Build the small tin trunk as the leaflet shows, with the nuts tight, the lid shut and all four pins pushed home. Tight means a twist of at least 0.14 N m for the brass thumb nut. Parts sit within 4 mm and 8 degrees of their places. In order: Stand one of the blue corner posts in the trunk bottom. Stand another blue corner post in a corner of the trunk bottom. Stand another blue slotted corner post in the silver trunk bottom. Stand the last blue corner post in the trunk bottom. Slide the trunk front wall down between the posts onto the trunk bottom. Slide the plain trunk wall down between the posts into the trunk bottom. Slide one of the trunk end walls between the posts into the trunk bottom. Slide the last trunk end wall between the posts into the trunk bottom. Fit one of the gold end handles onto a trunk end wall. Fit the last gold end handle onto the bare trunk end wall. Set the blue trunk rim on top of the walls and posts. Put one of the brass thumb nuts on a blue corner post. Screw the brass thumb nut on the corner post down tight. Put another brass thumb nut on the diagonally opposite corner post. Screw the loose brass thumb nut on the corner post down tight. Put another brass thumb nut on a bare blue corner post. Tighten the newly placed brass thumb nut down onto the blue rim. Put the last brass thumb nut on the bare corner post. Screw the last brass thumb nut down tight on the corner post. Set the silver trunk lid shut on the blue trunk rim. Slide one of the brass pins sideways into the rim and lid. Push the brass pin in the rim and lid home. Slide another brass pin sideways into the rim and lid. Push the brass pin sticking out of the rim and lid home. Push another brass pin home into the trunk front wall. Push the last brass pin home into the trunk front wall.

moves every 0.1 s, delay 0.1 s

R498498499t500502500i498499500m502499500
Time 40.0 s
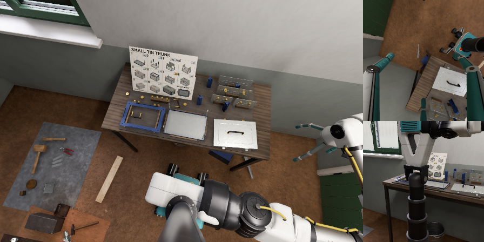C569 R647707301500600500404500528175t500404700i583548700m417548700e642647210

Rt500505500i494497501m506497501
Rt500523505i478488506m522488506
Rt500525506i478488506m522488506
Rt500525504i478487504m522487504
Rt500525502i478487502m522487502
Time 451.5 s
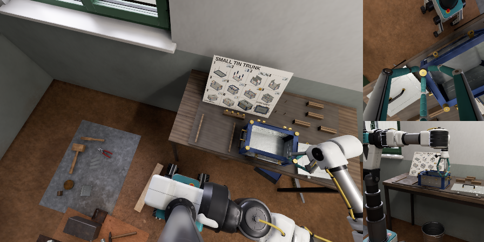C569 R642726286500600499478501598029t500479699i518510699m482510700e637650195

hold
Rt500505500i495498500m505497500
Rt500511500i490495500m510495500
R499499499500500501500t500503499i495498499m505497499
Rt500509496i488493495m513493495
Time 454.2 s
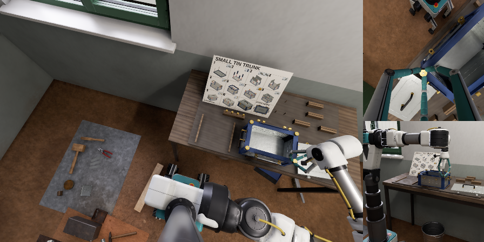C569 R641727286500600499509501600014t500486698i513504698m489509698e637650195

R498498499500523500500t500513495i480497493m516484492
R498498499500523500500t500515494i477496492m518481490e500503498
R498498500500522500500t500517493i474496490m520478488
R498497500500518500500t500518493i473496489m520476487
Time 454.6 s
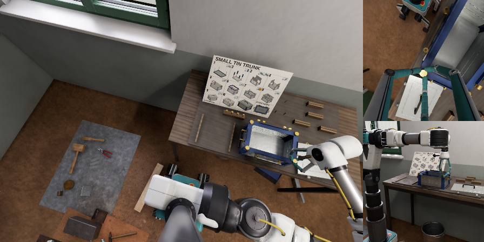C569 R641727286500600500536501593014t500487698i512502698m491511698e637650195

R499497500500513500500i473498490m520475488
R499497500500510500500i472499490m519473488
R498498499500497500500
Ri471500490m518472488
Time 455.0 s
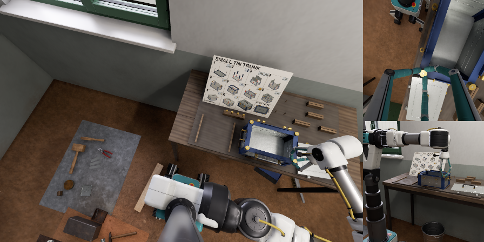C569 R641727286499600500550501587013t500487698i512502698m490511698e637650195

hold
Rt500517494i471501490m518471487
hold
R499498499500496500500t500509497i487498495m511488494
R499498499500488500500t500500499i500499500m501500500
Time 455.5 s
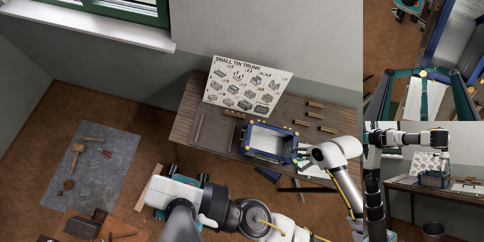C569 R641727286499600500544501590013t500487698i511503698m489510699e637650195

R499498499500485500500t500499500i501500500m499500500
R499498499500489500500t500498500i501501500m498500500
Rt500498500i501501500m498500500
hold
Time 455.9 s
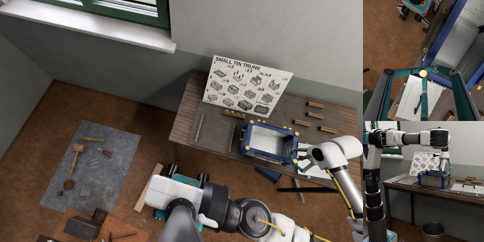C569 R641727286499600499531501595018t500485698i514504698m488511699e637650195

R498499500
Rt500501500
hold
Rt500500501i502502500m498500500
R499494499t500493501i506506500m493503500
R499485499t500492501i506507500m493502500
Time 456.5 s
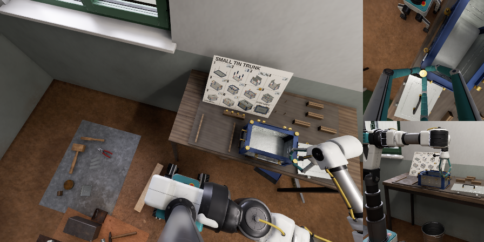C569 R641727286499600499531501595020t500484698i515504698m486511699e637650195

R503479500i505505501
R510480500500499500500t500497501i502503501
R522488501
R535498502500498500500m499499500
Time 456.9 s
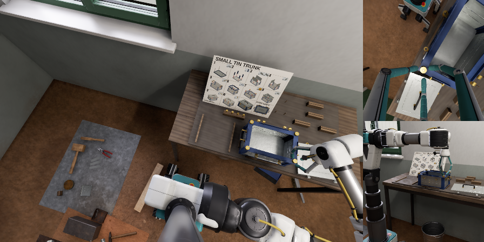C569 R643721287499600500530500595035t500476699i521511699m479513699e637650195

R546506503500497499500
R554511503500495499500
R559513503500494499500
R562514503501494499500
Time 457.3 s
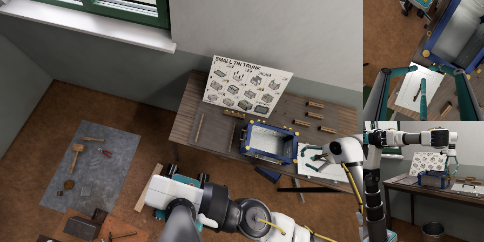C569 R658723288499600499527501596036t500475700i521512699m479512699e639649198

R562514504501494499500
R560514503501495499500
R555514503500496498500
R547516503500497498500
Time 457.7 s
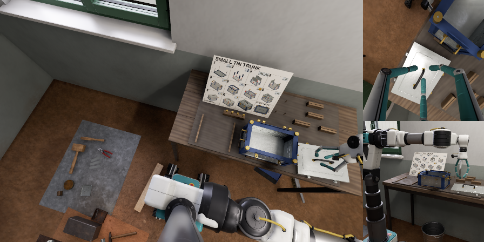C569 R679728289499600500520500598036t500475700i521512699m479512699e641650205

R534516502
R520517501500498499500
R509513500
hold
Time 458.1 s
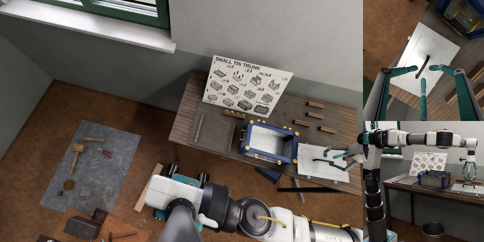C569 R693734290500600500517500599036t500475700i521512699m479512699e642651213

R499502499
hold
hold
hold
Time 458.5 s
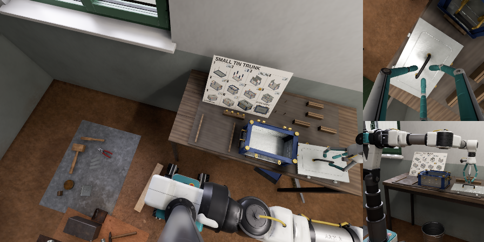C569 R694737290500600500516500599036t500475700i521512699m479512699e643652214

R499505499501501500500
R499513498
R499520498
R498522499501500501500
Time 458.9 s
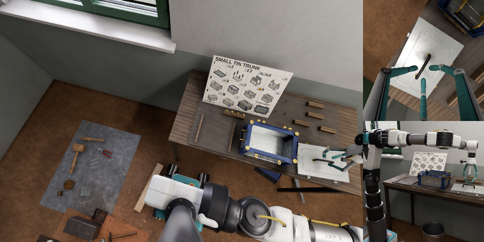C569 R694739290500600500517500599036t500475700i521512699m479512699e643652213

R498519499
R498514499
R499508499
hold
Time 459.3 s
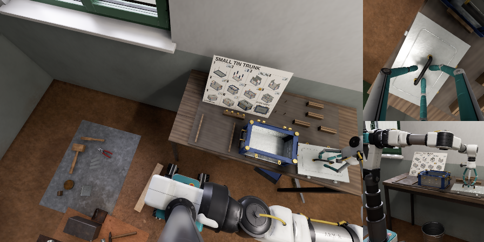C569 R694746290499600501517499599036t500475700i521512699m479512699e643653214

hold
hold
Rt500503500i498499500m502499500
Rt500506500i496498500m504498500
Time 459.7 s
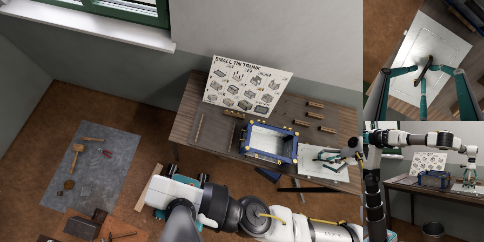C569 R694747290499600501517499599036t500475700i521512699m479512699e643653215

R498498499i496498500
Rt500506500i496498500m504498500
Rt500506500i496497500m503498500
Rt500506500i496497500m503498500
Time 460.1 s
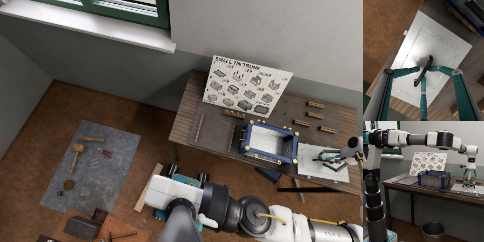C569 R694747290499600501517499599024t500483700i516510699m483510699e643653215

Rt500506500i496498500m503498501
Rt500506500i496498500m503498501
Rt500506500i496498500m504498500
Rt500506500i496498500m505497500
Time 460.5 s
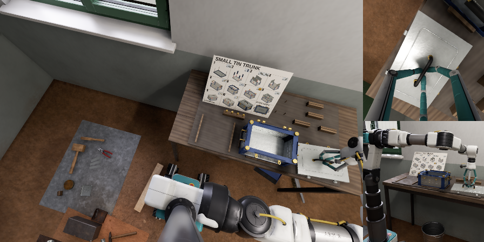C569 R694747290499600501517499599012t500491700i511506699m487507700e643653215

Rt500505500i496498500m505497500
Rt500501500i496498500m505497500
Ri496497500m505497500
Ri496497500m505497500
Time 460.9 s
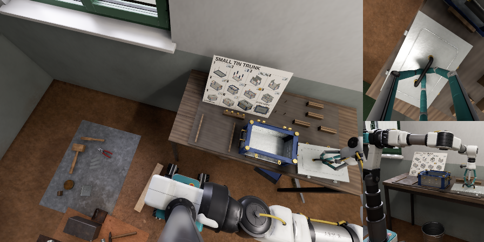C569 R694747290499600501517499599002t500495700i507505700m492504700e643653215

Rt500503499i499499499m502499499
Rt500508497i493495496m508495496
Rt500513495i487492493m514492493
Rt500516493i483489491m518489491
Rt500515494
Ri484490493m516490492
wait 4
R499496500
hold
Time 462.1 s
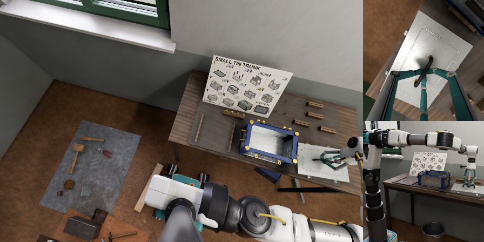C569 R694747290499600501517499599000t500496699i504504699m496504699e643653215

hold
R498497499
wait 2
R500487498
R502475498
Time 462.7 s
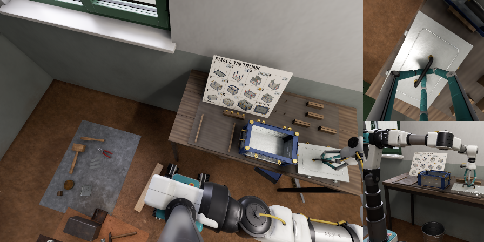C569 R694747290499600501517499599000t500496699i504504699m496504699e643653215

R503461498500499499500
R501451498500497499500
R496442500500493500500
R490437502500489500500
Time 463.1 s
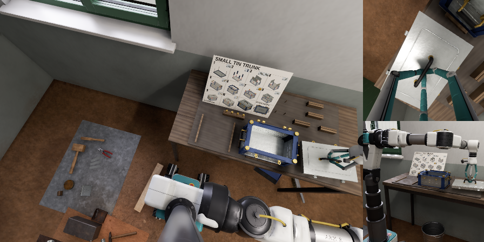C569 R695734289500600501515499599000t500496699i504504699m496504699e642652213

R482437504500484500500
R476441505500480500500
R471450507500476500500
R468460508500472500500
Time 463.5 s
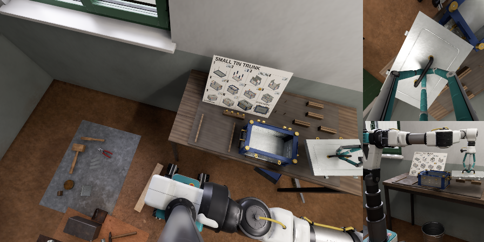C569 R690714291500600502495498600000t500496699i504504699m496504699e642650211

R466470509500468500500
R465477509500464500500
R464482509500461500500
R464486509500460499500
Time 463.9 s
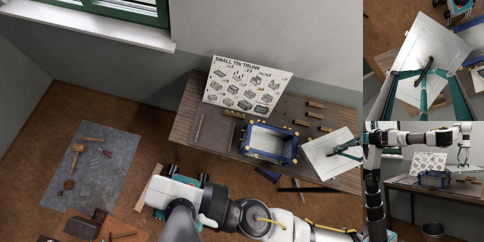C569 R679704294500600501457499590000t500496699i504504699m496504699e642649210

R465490509500459499500
R466494509500459500500
R467496508500459500500
R467498508500459500500
